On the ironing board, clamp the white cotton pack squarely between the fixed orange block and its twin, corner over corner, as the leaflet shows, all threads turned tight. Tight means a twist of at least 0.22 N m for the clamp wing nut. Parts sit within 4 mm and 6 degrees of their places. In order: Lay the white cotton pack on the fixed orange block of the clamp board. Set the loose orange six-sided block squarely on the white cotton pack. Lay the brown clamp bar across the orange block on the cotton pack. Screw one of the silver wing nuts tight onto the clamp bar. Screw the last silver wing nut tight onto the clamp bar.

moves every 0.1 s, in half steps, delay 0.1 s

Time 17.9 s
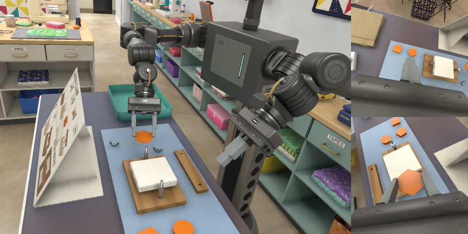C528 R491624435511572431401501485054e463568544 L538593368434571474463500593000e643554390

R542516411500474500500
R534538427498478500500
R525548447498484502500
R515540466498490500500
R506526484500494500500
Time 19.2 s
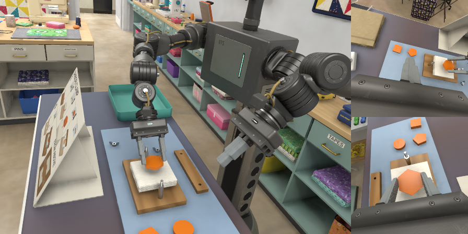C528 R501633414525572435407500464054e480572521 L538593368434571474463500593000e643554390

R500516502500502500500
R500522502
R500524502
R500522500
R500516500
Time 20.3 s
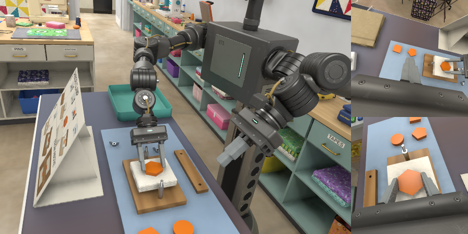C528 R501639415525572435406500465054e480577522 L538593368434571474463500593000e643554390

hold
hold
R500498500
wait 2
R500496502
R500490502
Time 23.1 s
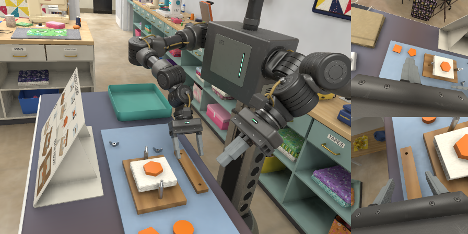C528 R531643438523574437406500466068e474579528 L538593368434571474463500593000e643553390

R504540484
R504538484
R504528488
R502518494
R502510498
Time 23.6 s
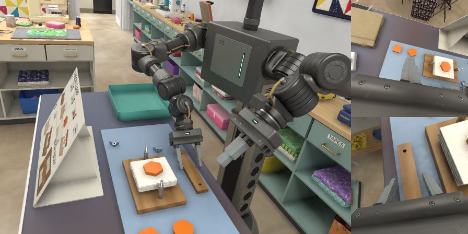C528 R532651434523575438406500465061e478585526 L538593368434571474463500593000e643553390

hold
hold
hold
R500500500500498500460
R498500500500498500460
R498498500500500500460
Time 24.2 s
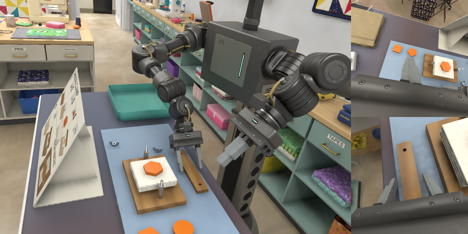C528 R532653434524575438406500465061e478586525 L538593368434571474463500593000e643553390

R500498502500500500460
R500498502500500500460
R500500500
hold
hold
hold
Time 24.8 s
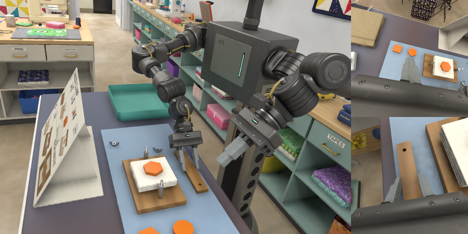C528 R532653434524575438406500465039e478586525 L538593368434571474463500593000e643553390

hold
R500494502
R498482500
R490464496
R482444490
R468426481
R455408473
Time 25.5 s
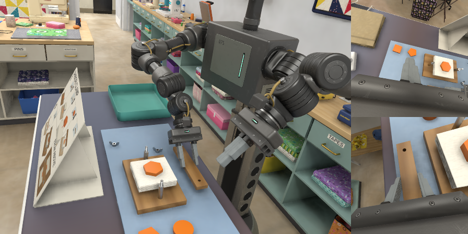C528 R530646433524575438406500465039e477581525 L538593368434571474463500593000e643553390

R445406467
R439410463
R433434459
R427462456
R427494456
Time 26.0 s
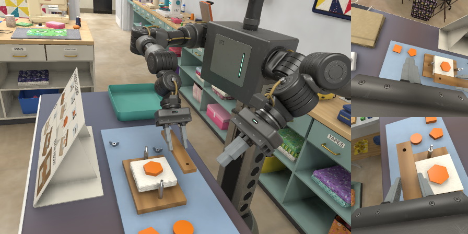C528 R515624423524575438406500465039e477565524 L538593368434571474463500593000e643553390

R431516459
R445526467498500502500
R462524479
R480514490
R490504496500500500500
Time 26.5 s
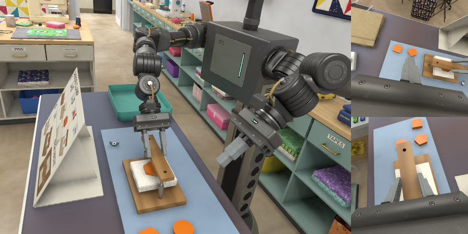C528 R501629415524574438407500464039e481568520 L538593368434571474463500593000e643553390

hold
hold
hold
hold
R502502502
R502506502
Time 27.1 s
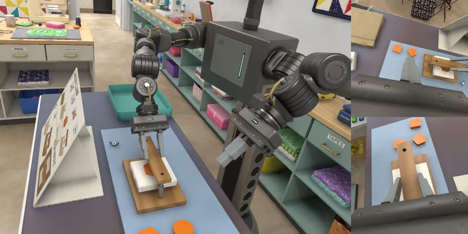C528 R500629415524575438407500464039e481568520 L538593368434571474463500593000e643553390

R502510500
R500512500
R502512500
R500512502
R500510502
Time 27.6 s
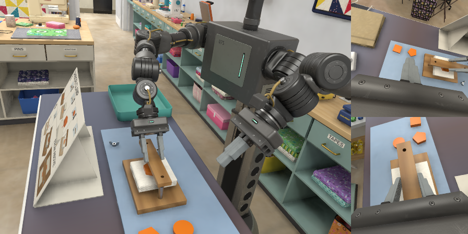C528 R501632415524575438407500464039e481569520 L538593368434571474463500593000e643553390

R500512502
R500512500
R500512500
R500510500
R500510500
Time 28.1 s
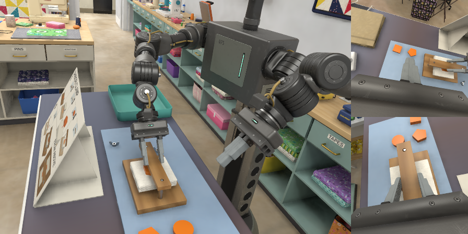C528 R501635415524575438407500464039e482572520 L538593368434571474463500593000e643553390

R500512502
R500512502
R500508502
R500500500
hold
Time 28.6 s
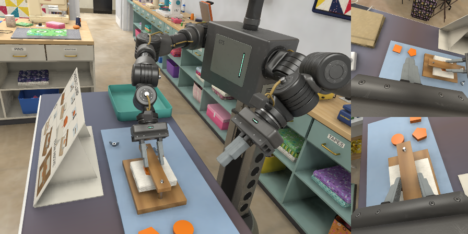C528 R501636415524574438407500464039e482573520 L538593369434571474463500593000e643553390

hold
hold
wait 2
R500500502500500500522 L500500500500500500531
hold
hold
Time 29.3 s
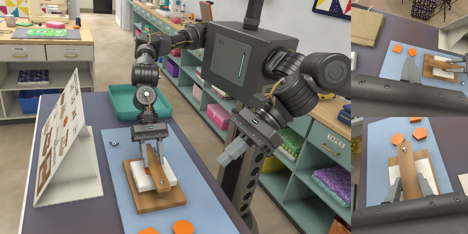C528 R501636415524575438407500464044e482573520 L538593368434571474463500593000e643553390

L500498502
hold
hold
hold
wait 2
R500494502 L498500506500494498500
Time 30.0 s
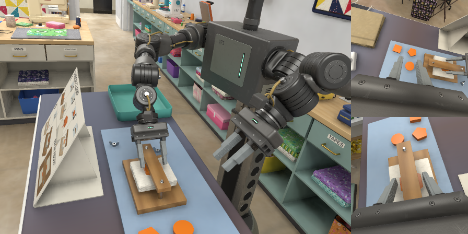C528 R501636415524575438407500464061e482573520 L538593368434571474463500593031e643553390

R498484504 L494500512502486496500
R494466512 L487500528506470492500
R492448522500502500500 L481500542510454488500
R483432542500506500500 L475498557516440486500e380404503
R475424561500508500500 L471498567520430486500e355370527
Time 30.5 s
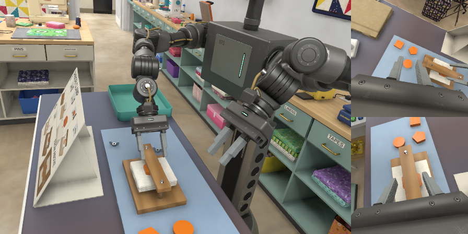C528 R500629417523575437406500465061e479569522 L535593374446576464442498582031e634546389

R464424583498512498500 L470498573522424488500e345356555
R460428601498518498500 L472496575524420491500e346364575
R454436613498522498500 L472498577526420495500e360394583
R454438615498522500500 L470498577526420499500e376422579
R456442613500522500500 L470500577526420503500e396446574
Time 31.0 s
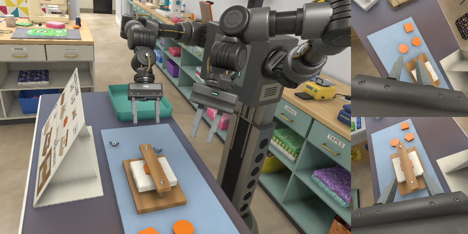C528 R490611440514573433402500479061e464559543 L528593393480588456404493528031e599515402

R456440613500522500500 L468500577528420507500e413462566
R454442615500524500500 L466500579526420511500e429482550
R454442615500524498500 L464498581524422515500e441496535
R451442617500524498500 L460504583522420516500e445496537
R454442615500522500500 L458512581520422516500e447500535
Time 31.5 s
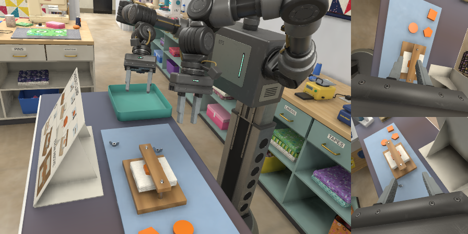C528 R479596469501572431400500499061e455549570 L519593413499595470410486459031e577507417

R453442617500522500500 L452530579516424512500e435518529
R451440617500524500500 L442546581516428508500e424538522
R451440617500524500500 L436566583516432506500e414556520
R449442617500524500500 L430578583516434504500e414568520
R452442615498522498500 L428584582516436504500e418576518
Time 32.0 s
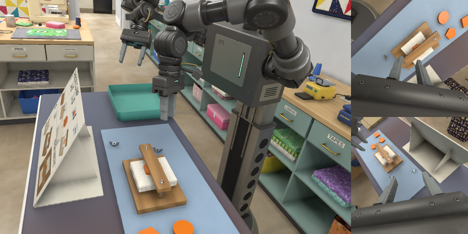C528 R467581498486571431402499519061e456540599 L506603433506599485453490413031e560513425

R453440617498522498500 L426586582518436506500e422582518
R458446609500522500500 L426584582516438508500e432584519
R462452597500520500500 L426584578514440508500e437586523
R470462573500516500500e531490563 L422580570512446510500e441582531
R479474552500510500500e529484547 L417574558508452510500e443582541
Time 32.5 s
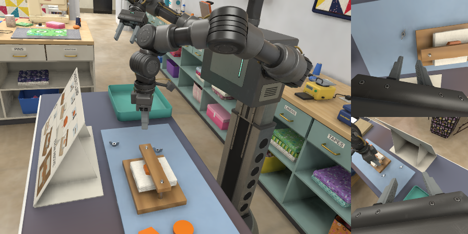C528 R456568525474570434407500536061e464538626 L488625454505600502505501400031e541533430

R487486526502506500500e517486524 L411566544502462508500
R494494510e508492506 L409560530496474506500
L414552518494482504500
R500500500 L424544510494486502500
L442530507494492502500
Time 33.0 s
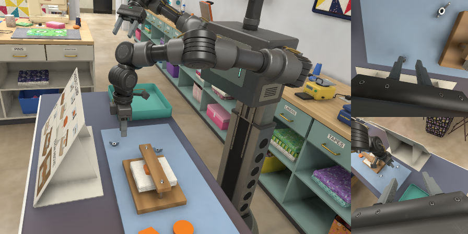C528 R454565530472571435408500540061e468535632 L466640463501600503531502405031e526551448

L462516503494496502500
L480506500
hold
L498500496500500502500
hold
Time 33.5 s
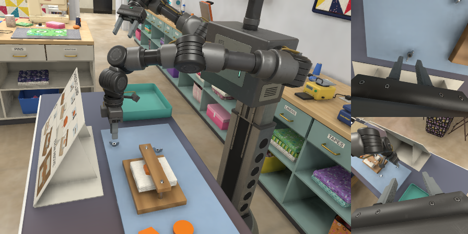C528 R454565530472571435408500540061e468535632 L460644464500600500534500406031e521560462

hold
L500504500
L500512500
L502524500
L502532498
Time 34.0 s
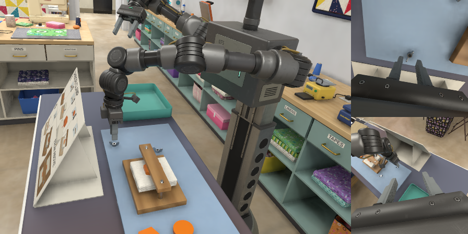C528 R454565530472571435408500540061e468535632 L459646464500600500534500406031e521561462

L502538498500502500500
L500536498
L500528500
L500518502
L500508500
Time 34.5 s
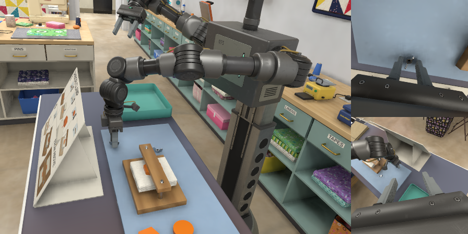C528 R454565530472571435408500540061e468535632 L460654464500600500534500406031e521567463

hold
hold
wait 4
L502500498
hold
hold
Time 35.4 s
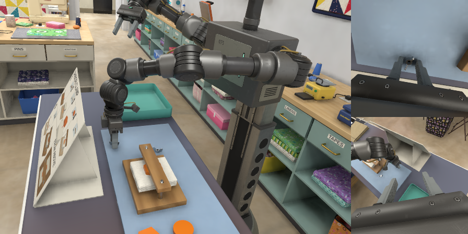C528 R454565530472571435408500540061e468535632 L460654464500600500534500406031e521567462

hold
L500500502500500500469
hold
L500500500
hold
hold
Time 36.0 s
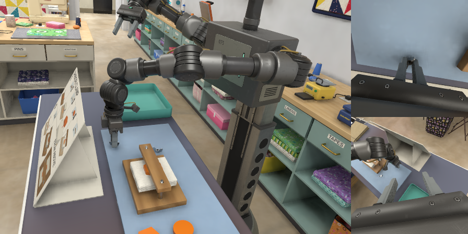C528 R454565530472571435408500540061e468535632 L460654464500600500534500406014e521567463

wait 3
L502498500
L502488498
L506476496500502500500
L514456488500506500500
L526440479500510500500
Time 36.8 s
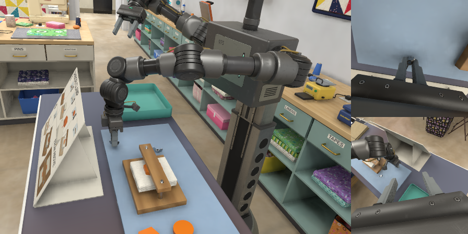C528 R454565530472571435408500540061e468535632 L460652464500600500533500406014e521565461

L541424465500516500500e532418423
L555416455500520500500
L565418447502524498500
L569426441502526498500
L575448438500530498500
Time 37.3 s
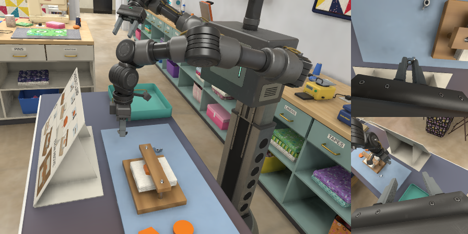C528 R454565530472571435408500540061e468535632 L472632453499600500517500401014e532543438

L577468436500530498500
L575490440500528498500e562470427
L565502445500526498500e555480439
L547508461500520500500e539490457
L531506475500512500500
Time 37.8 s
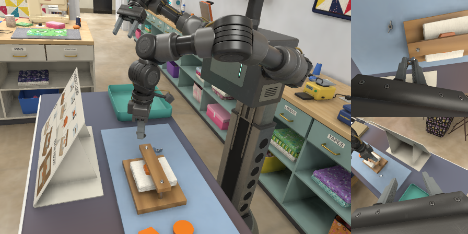C528 R454565530472571435408500540061e468536632 L488627440500600500495500400014e545536423

L514504488
hold
hold
hold
hold
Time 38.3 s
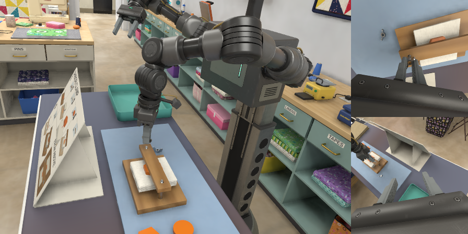C528 R454565530472571435408500540061e468535632 L492628436500600500489500401014e548536419

L500506500
L500520502
L500524502
L500518502
L500508500
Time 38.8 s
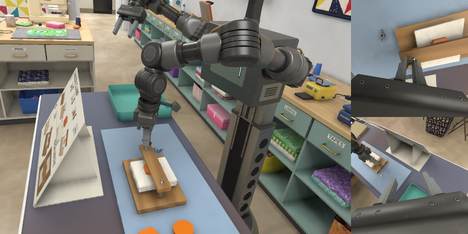C528 R454565530472571435408500540061e468535632 L492632437500600500490500401014e547539419

hold
L502502500500522500500
L500504500500562500500
L500504500500594498500
L500504500500606500500
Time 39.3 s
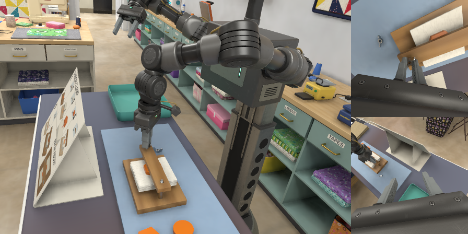C528 R454565530472571435408500540061e468535632 L492633437500600500463500407014e547539419

L500502500500606500500
L500506500500608500500
L500506500500608500500
L500508500500608500500
L500506500498606498500
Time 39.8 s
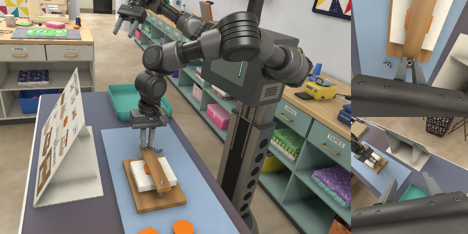C528 R454565530472571435408500540061e467535632 L492633437500600501403500474014e547535421

L500504500498608498500
L500504500500608500500
L500504500500606500500
L500504500500608500500
L498504500500610500500
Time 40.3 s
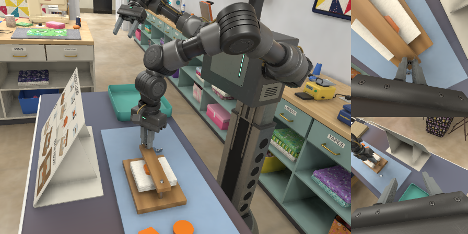C528 R454565530472571435408500540061e468535632 L492633437500600500427500568014e546530426

L498504500500608498500
L498504500500606498500
L498504500500608500500
L498504500500608500500
L498504500500608500500
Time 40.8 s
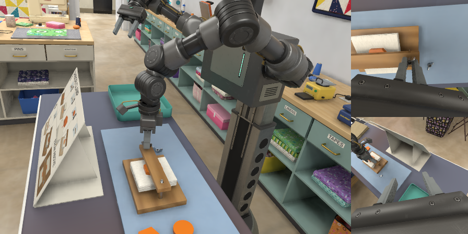C528 R454565530472571435408500540061e467535632 L492633437500600500502500600014e545527430

L498504500500608500500
L498504500500608500500
L498504500500608500500
L498506500500608500500
L498504500500608500500
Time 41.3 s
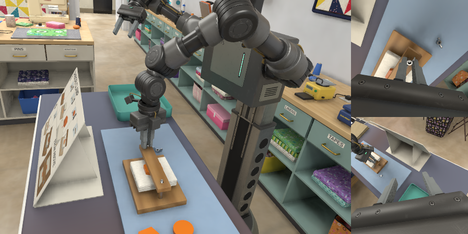C528 R454565530472571435408500540061e468535632 L492633437500600500587500550014e544524433

L498504500500608500500
L498504500500608500500
L500504500500608500500
L500504500500594500500
L500504500500558500500
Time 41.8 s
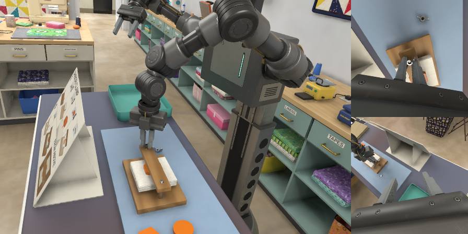C528 R454565530472571435408500540061e468535632 L492633437500600500595500469014e544524433

L500504500500522500500
hold
hold
L500500500500500500500
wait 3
L500502500500488500533e500510490
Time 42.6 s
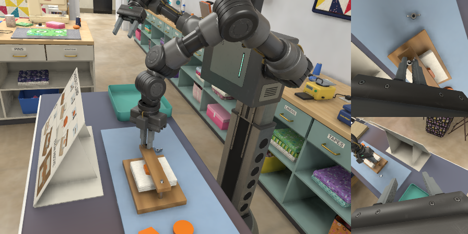C528 R454565530472571435408500540061e468535632 L492633437500600500588500453014e544524433

L500504500500470500500e503522476
L500506502500434500500e509548448
L500504502500400500500e512578428
L502500498500380500500e511576436
L502500496500376500500
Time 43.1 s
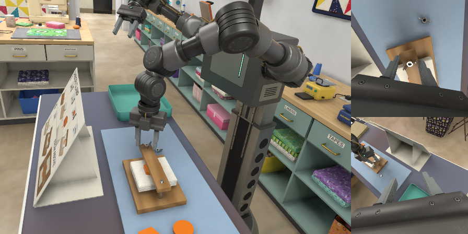C528 R454565530472571435408500540061e468535632 L492634437500600500600500503047e546536421

L502500498500376502500
L502500504500376502500
L500500502500376500500e502518490
L500500500500374500500
L500500498500376500500
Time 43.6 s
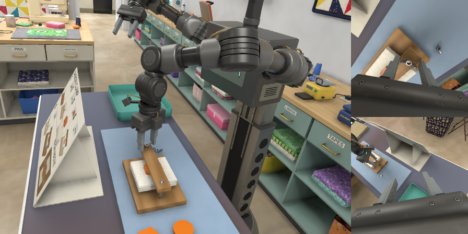C528 R454565530472571435408500540061e468535632 L492634437500600500554500584047e547542417

L500502500500376500500e500510496
L500500500500374502500e500500500
L500498502500374502500e500494502
L502500500500374500500e500500500
L500500500500376500500e498496504
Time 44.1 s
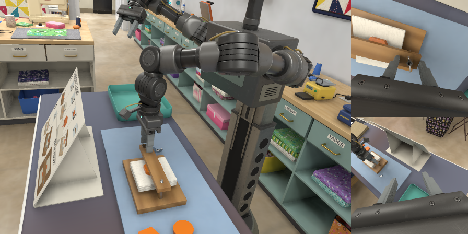C528 R454565530472571435408500540061e468535632 L492634437499600500451500587047e547544417

L500500500500376500500e498500502
L500500500500374500500e500498502
L502500500500374500500e500502500
L502500500500376500500e500504498
L500498500500376502500e500498500
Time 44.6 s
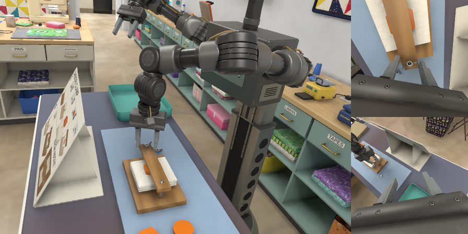C528 R454565530472571435408500540061e468536632 L493634437501600500400501498047e547544417

L500500500500376502500e500500500
L500500500500374500500e500502500
L500500500502374500500e500500500
L500500500500376500500e500500500
L502500500500382500500e500498500
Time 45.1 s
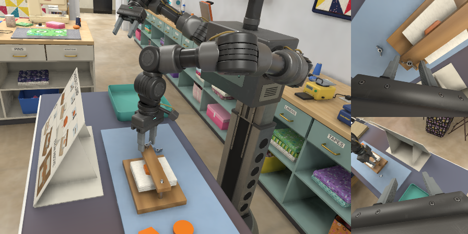C528 R454565530472571435408500540061e468535632 L492634437501600500454500411047e547544417

L500500500500422500500
L500500500500468500500
hold
hold
hold
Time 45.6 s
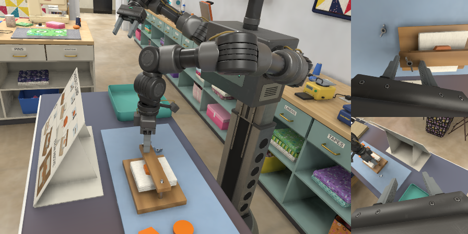C528 R454565530472571435408500540061e467535632 L492634437501600500509500400047e546544417

L502500500500500500460
L502500500500500500460
L500500500500500500460
L500500500500500500460
hold
hold
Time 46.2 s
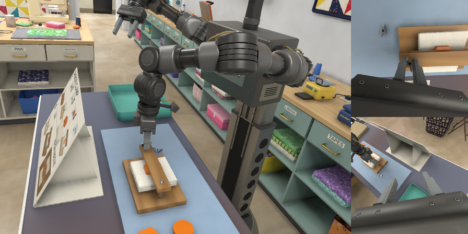C528 R454565530472571435408500540061e467535632 L492634437501600500509500400015e546544417

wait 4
L500500500500526500500
L500500500500570500500
L500500500500606500500e500478510
L500500500500618500500
L500500500500622500500e500468516
